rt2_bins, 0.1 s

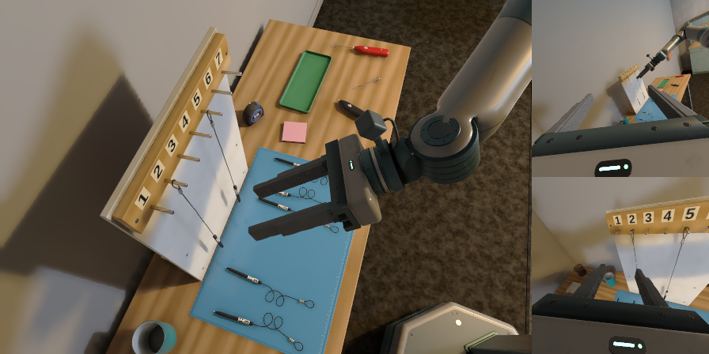R 516 -579 456, 86 -22 -46, -39 -86 -34, 70. L 608 106 663, 6 -100 -7, -96 -4 -27, 128. Camera 551 -406 929, -12 -42 -90, -93 37 -5

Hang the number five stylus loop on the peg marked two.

0 128 128 128 128 128 128 115 128 128 128 128 128 128 0
